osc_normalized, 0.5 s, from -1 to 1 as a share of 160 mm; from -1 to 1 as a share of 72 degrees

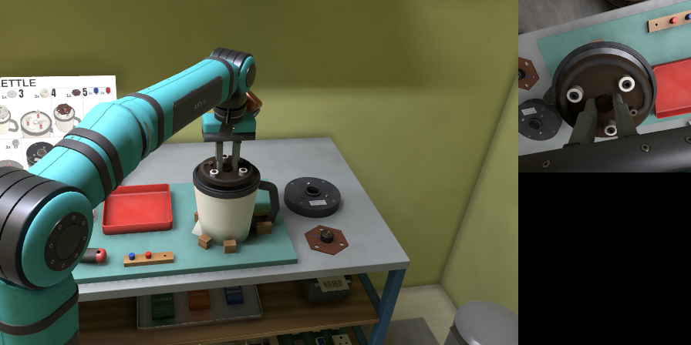R 387 -513 211, 0 0 -100, 39 92 0, 23. Base. Camera -412 10 811, 67 -51 -54, -57 -82 7

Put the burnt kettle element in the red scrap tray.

[0.038, 0.037, 0.265, 0.000, 0.000, -0.011, 1.00, 0.000, 0.000, 0.000]
